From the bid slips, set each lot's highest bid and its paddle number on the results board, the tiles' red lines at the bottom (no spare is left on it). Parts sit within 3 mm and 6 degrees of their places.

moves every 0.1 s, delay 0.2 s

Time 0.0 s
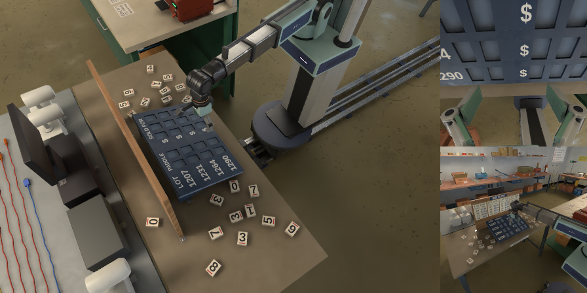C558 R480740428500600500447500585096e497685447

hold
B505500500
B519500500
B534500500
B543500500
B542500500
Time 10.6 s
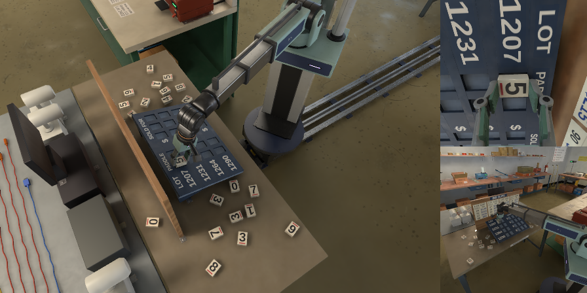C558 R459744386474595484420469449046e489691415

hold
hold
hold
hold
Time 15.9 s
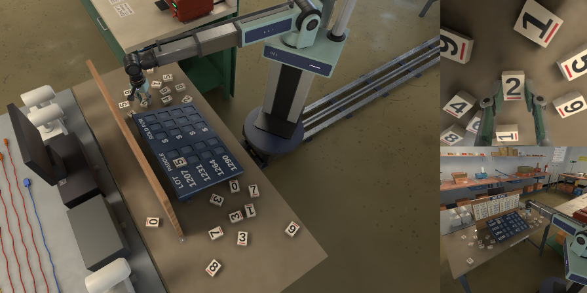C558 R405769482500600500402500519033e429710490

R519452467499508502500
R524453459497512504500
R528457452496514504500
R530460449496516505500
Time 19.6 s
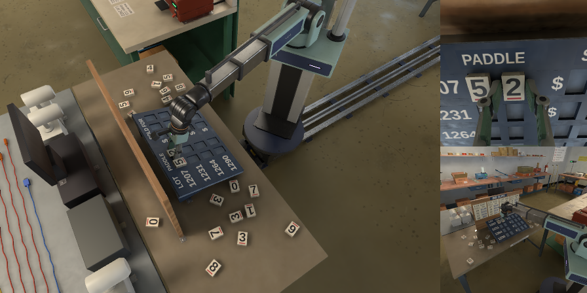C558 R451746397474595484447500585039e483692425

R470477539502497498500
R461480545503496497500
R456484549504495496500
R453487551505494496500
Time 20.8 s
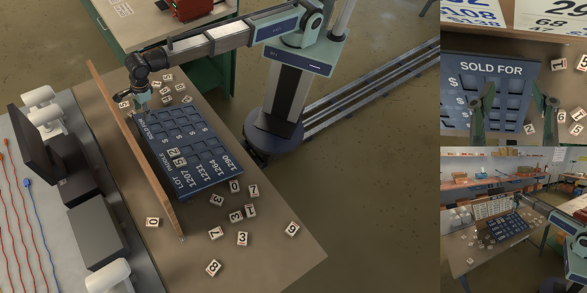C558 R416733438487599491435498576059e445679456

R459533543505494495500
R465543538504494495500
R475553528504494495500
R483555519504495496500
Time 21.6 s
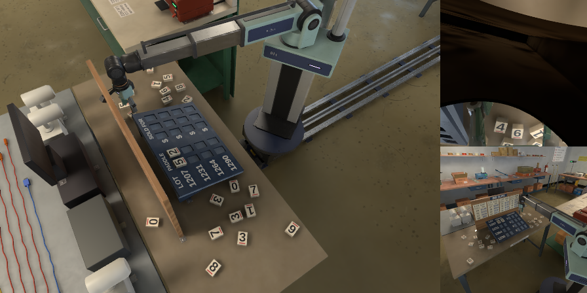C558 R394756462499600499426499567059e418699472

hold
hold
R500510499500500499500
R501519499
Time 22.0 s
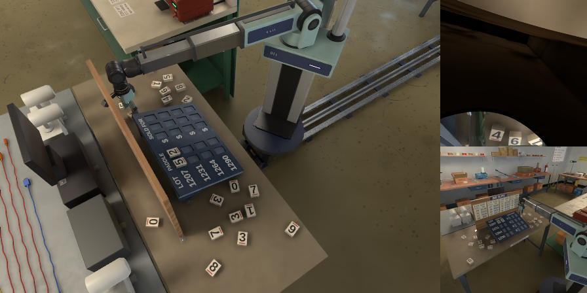C558 R394761463499600500425500566059e417703472

R501523499
R501521500
R500513500
R500507500500500500460
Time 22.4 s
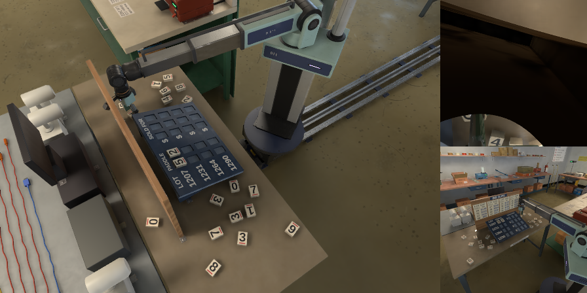C558 R394768462500600500425500566059e417709472

R500502500500500500460
R500501500500500500460
R500500500500500500460
R500500500500500500490
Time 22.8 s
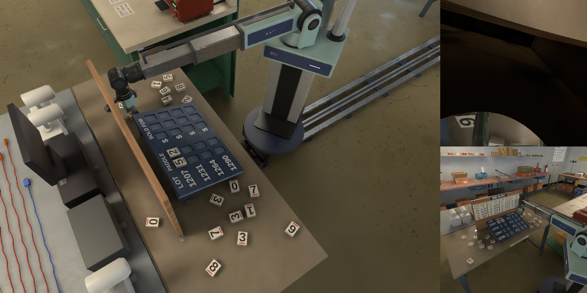C558 R394769462500600500425500566046e417710472

R500500500500500500490
R500500500500500500490
hold
R500499500
R500492500
R500483500
R501467499500504501500
R503454497499510502500
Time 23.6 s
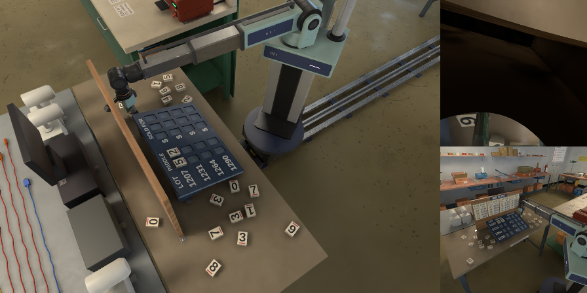C558 R394768462500600500425500566046e417710472

R508445493498520503500
R514441488497530504500
R522444481495537504500
R528450475494541504500
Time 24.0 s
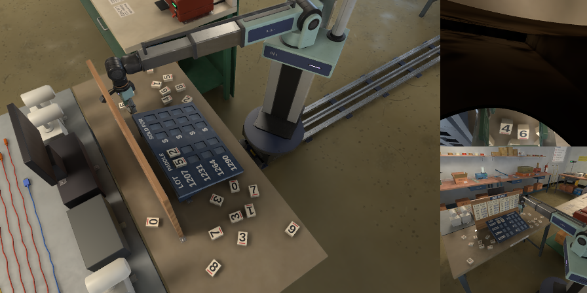C558 R395753461498600499435500576046e419698472

R536460469493542504500
R541469464493543504500
R546478461492543503500
R548484459491543503500
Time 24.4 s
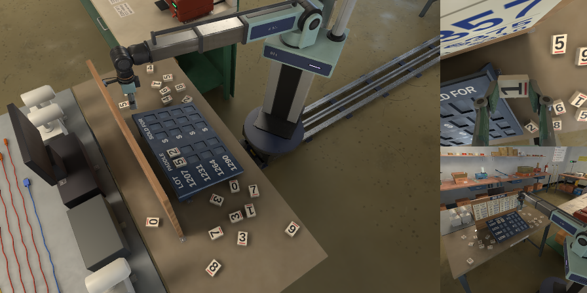C558 R405737453491599495475503597046e430683468

R549489458490542502500
R549495457489542502500
R549501457488542501500
R547507458487542501500
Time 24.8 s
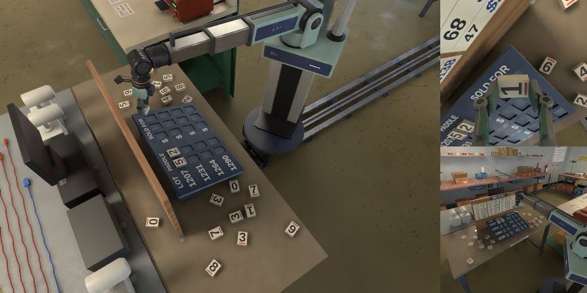C558 R421732439484598491523513596046e448678458

R540516461487542500500
R531523466487539500500
R518524475489532499500
R508520485492523499500
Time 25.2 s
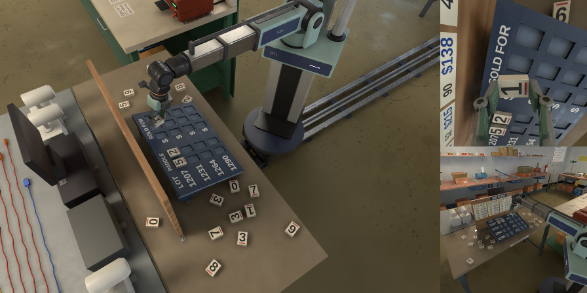C558 R435735425477596486564525572046e466681449

R502513493495513499500
R500507497
hold
hold
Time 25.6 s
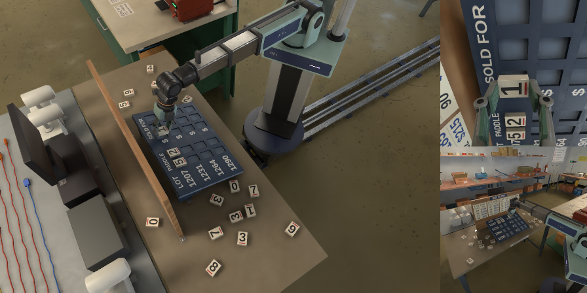C558 R438741420474595484580530551046e472688445

hold
R499505500
R498509499499500501500
R497511498
R498510498
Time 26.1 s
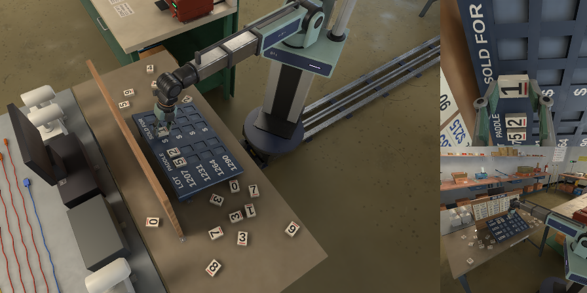C558 R438742420474595484581531550046e472688445

R498509498
R498508499500500500510
R498505499500500500506
hold
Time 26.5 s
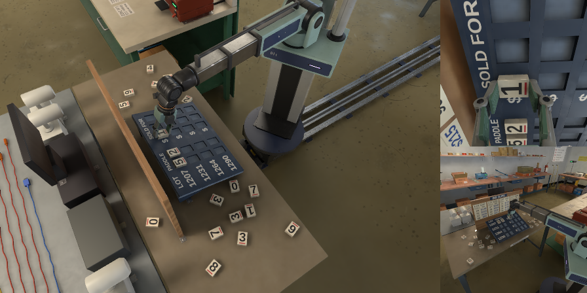C558 R437745419473595483581532550046e472692445

hold
R500499500
R502494502
R503487507
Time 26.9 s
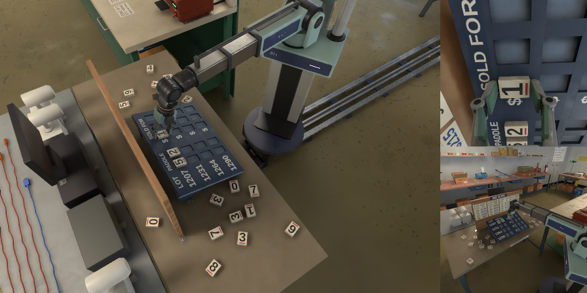C558 R437746419473595483581532550052e471693445

R503485522
R500487538501499499507
R497495555503498497500
R493501565504497495500
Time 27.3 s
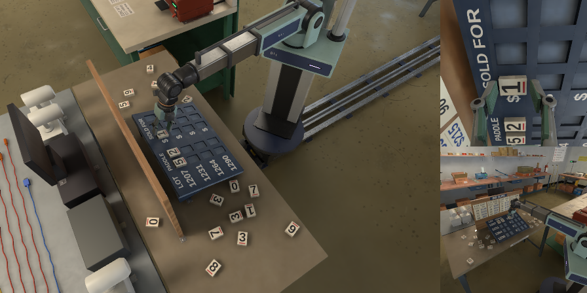C558 R438743423473595483581532550052e472690447

R491507571505497494500
R490510573505496494500
R490512573506496493500
R490512573506496493500
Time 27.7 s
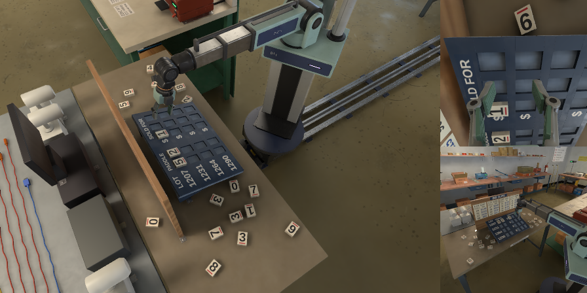C558 R436743444479597486580525554059e469689463

R489512573506496493500
R490513573506496493500
R490514572506496493500
R490517571506495493500
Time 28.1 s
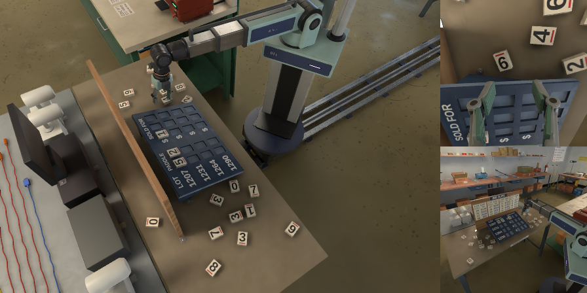C558 R432747468487599491579515559059e463691482

R490523567505495493500
R491528560505496494500
R494528543504497495500
R496524526503498496500
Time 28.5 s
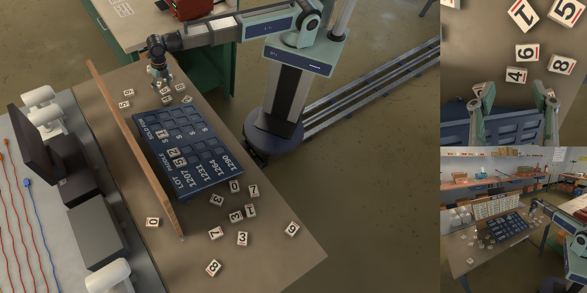C558 R429753492496600497577506564059e456695499

R499516512
hold
R500503501501500500500
hold
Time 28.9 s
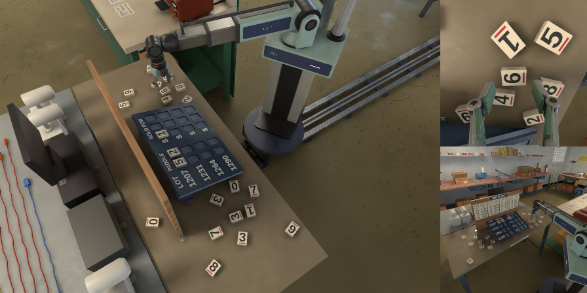C558 R428761501500600499575500566059e452702507

hold
hold
R500509499
R500519499
R500523499
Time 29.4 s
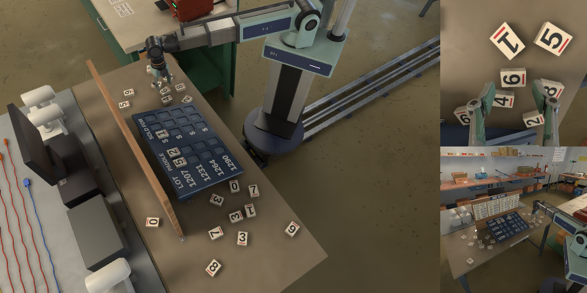C558 R428761501500600500575500566059e452703507

R500521500
R500513500
hold
hold
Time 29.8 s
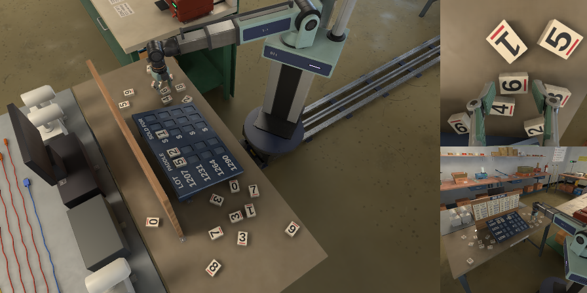C558 R428767500500600500575500566059e452708507

R500500500500501500460
R500500500500501500460
R500500500500500500460
R500500500500500500490
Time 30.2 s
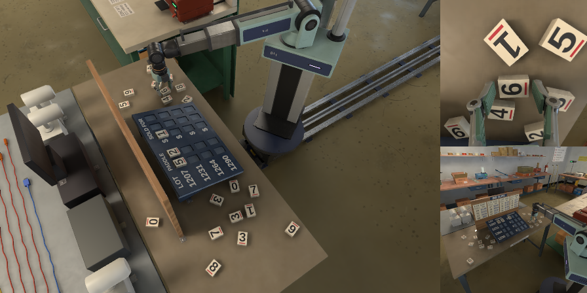C558 R428769501500600500575500566057e452710507

R500499500500500500490
R500492499500500500490
R501484497
R501473486499500501500
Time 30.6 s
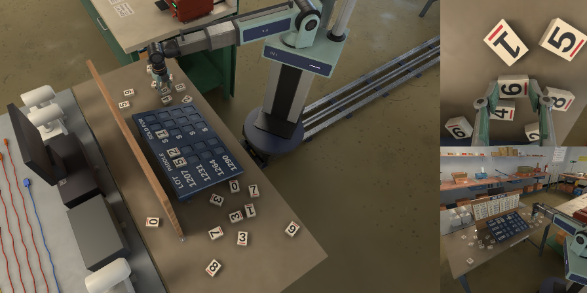C558 R428769501500600500576500565046e452710507

R502465473499501502500
R503462459498502503500
R504463451497503504500
R504465446496503506500
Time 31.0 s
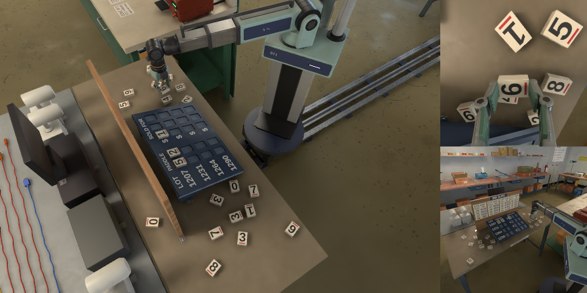C558 R428758493498600499576502565046e453701501

R504468443495504507500
R504470441495504507500
R505474440494504507500
R505477438494504507500
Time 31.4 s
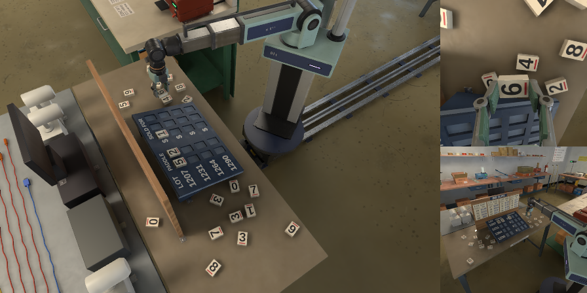C558 R429748477492600496578509562046e457693491

R505481437494504507500
R505485436495504506500
R504489436495504506500
R503494438494504506500
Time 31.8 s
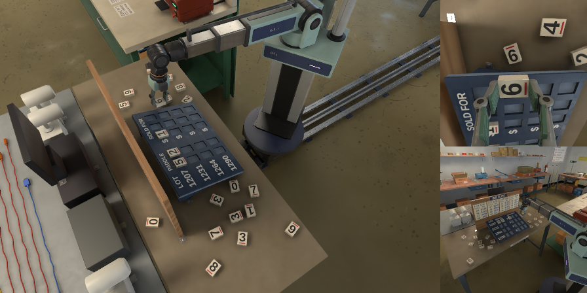C558 R431740454483598490580520556046e463686472

R502499443494504506500
R501505457495503505500
R499508472497502504500
R499507486
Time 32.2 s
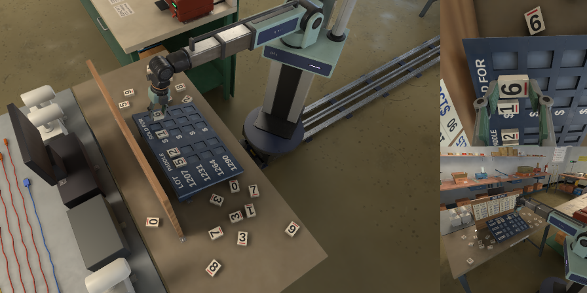C558 R432739435476596485581529551046e466686458

hold
hold
hold
R498505499
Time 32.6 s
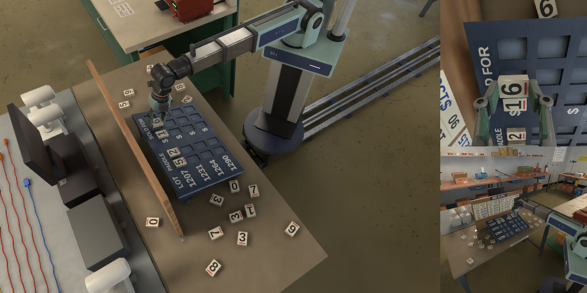C558 R432741431474595484581531550046e467688455

R496510499
R496512499
R496511499
R498509499
R498507499500500501510
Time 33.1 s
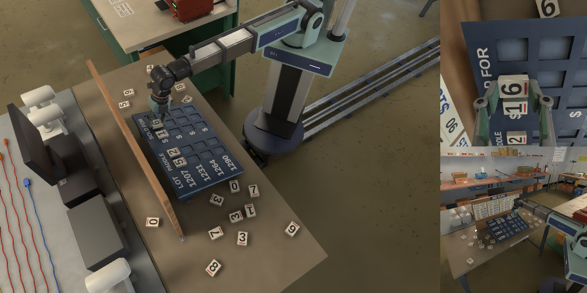C558 R431744431474595484581531550046e466690455

R499505499500500501506
hold
hold
R500499500
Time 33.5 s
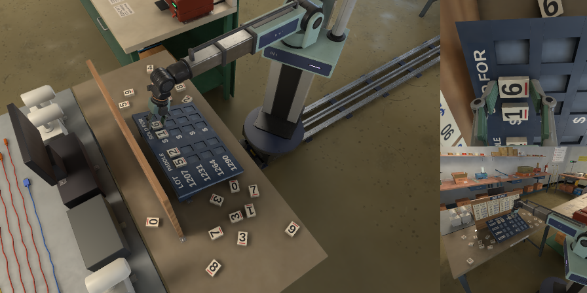C558 R430746431473595484580531550056e466693454

R501493501
R502486504500499500500
R497482510500498499500
R491482516501495499500
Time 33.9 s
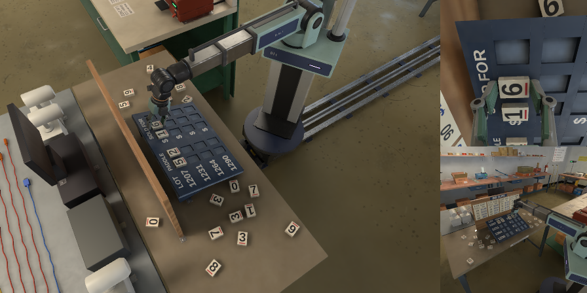C558 R430746431473595484580532550052e466692454

R482486522504491499500
R475490525506485500494
R470493528507481499500
R467496529507479499500
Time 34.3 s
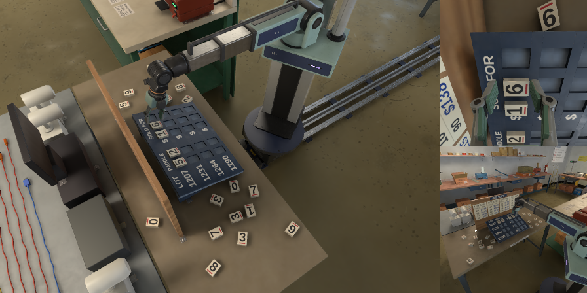C558 R428740435474595484578530555052e463687458

R467499530508479499500
R467501529508478499500
R466504530508478498500
R466506529507477498500
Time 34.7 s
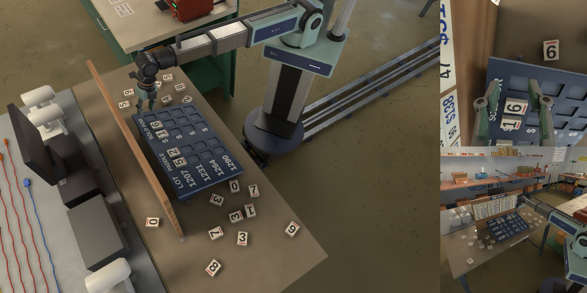C558 R416738446479597487562524575046e448685466

R467508529507478498500
R467509529506477498500
R468511529506477498500
R467513529506477498500
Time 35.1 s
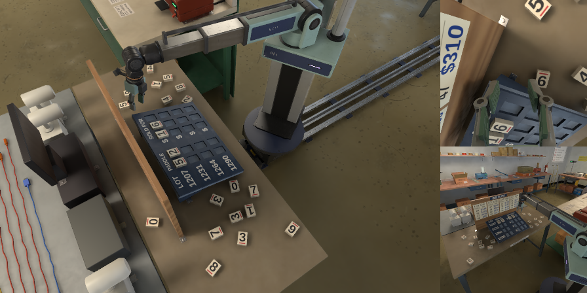C558 R406740454484598490543516589046e438686471

R468515528506478498500
R469516527505478497500
R470519526505477497500
R470521526505477497500
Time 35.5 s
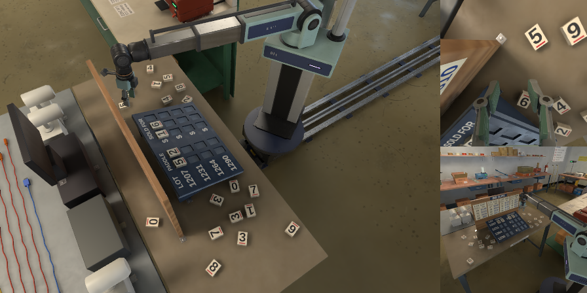C558 R396744464489599493519509598046e425689478

R473524524505477497500
R476526522504477496500
R482527517504478496500
R487525511503479496500
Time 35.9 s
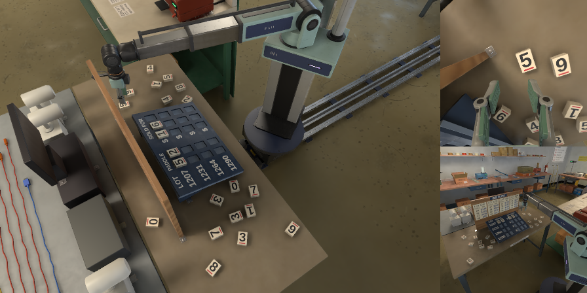C558 R386751473494600496493504600046e413694483

R493519506503483497500
R497514503502487498500
hold
hold
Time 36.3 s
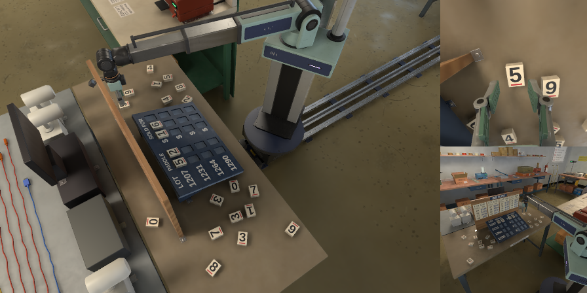C558 R381759477499600499469501595046e405701485

hold
R500500500
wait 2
R500509500
R500518501
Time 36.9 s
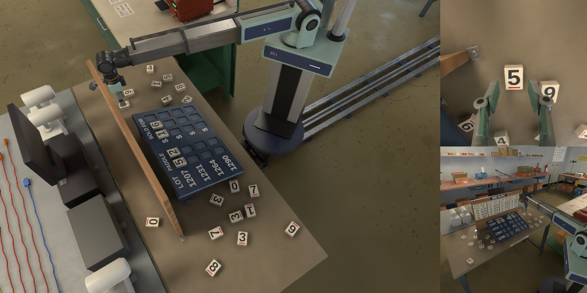C558 R381761477500600500463500593046e404703485

R500523501
R499521500
R500514500
hold
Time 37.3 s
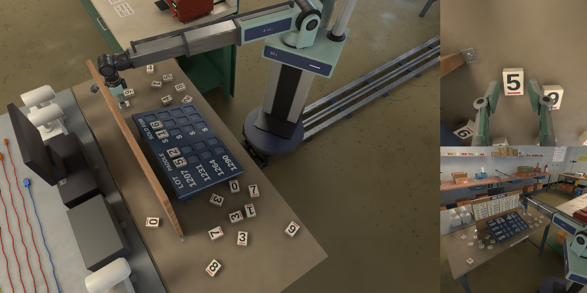C558 R380767478500600500463500593046e404709485

hold
R500500500500500500460
R500500500500500500460
R500500500500500500460
hold
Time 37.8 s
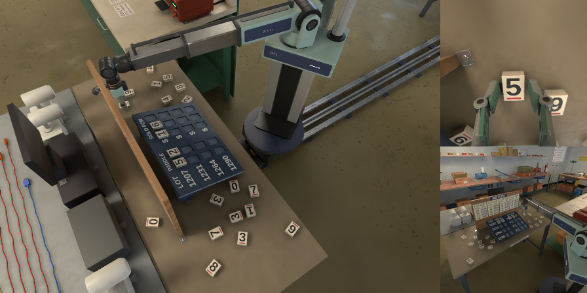C558 R380769478500600500463500593046e404710485

R500500500500500500467
hold
R500499500
R500492500
R501483499
